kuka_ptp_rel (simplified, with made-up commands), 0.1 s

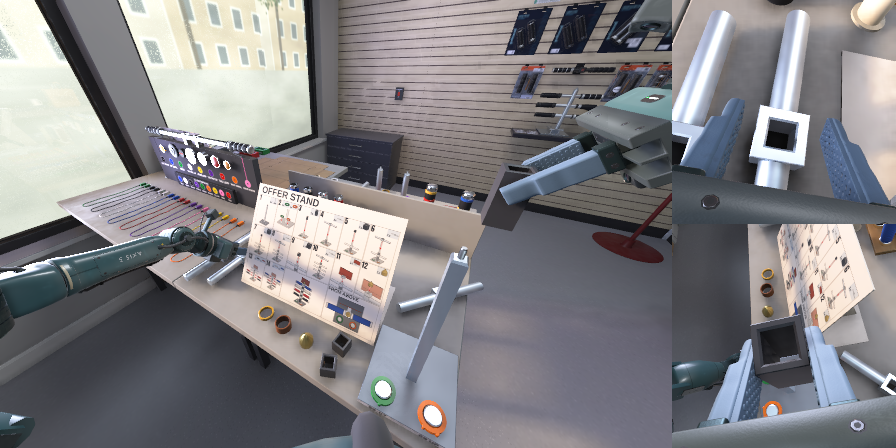R joints 114 69 -76 117 -51 71 -14, 379 -161 419, 24 70 -67, 94 -33 -1, 32. L joints 67 59 -85 71 -77 25 -25, 636 385 51, 68 -29 -67, -39 -92 1, 58. Torso joints 359. Base. Head 7 34. Camera 117 11 525, 82 10 -56, 13 -99 0

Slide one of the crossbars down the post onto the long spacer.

R: PTP_REL {A1 2.41, A2 -0.62, A3 -1.72, A4 2.34, A5 -0.10, A6 -1.91, A7 2.70}
R: GRIP(0.0)
L: PTP_REL {A1 -1.10, A2 -0.84, A3 0.42, A4 -1.24, A5 0.97, A6 -0.56, A7 -1.53}
